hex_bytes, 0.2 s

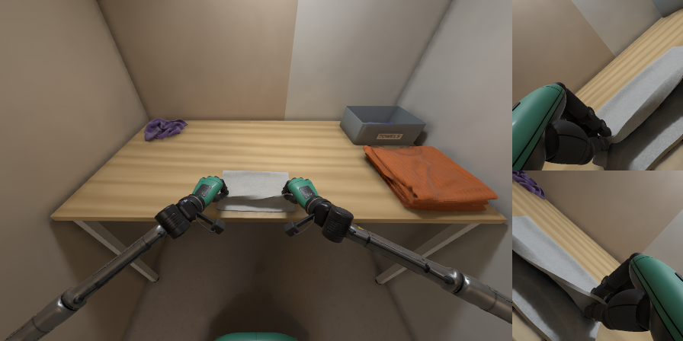R 106 459 388, -18 84 51, -28 -55 79, 0, tips 17 42 126, 22 55 127, 2 48 124, -13 47 121, -28 49 109. L -113 459 395, 18 84 51, -29 54 -79, 0, tips 13 -40 125, 22 -50 126, 4 -51 128, -13 -47 122, -28 -49 109. Base. Head 0 35. Camera 503, 0 66 75, 100 0 0

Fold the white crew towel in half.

8087F5800800800800FFF80080080080080080080080080080080080080080080080B80A7FB80E7FC800FFF800800800800800800800800800800800800800800800800800800800800
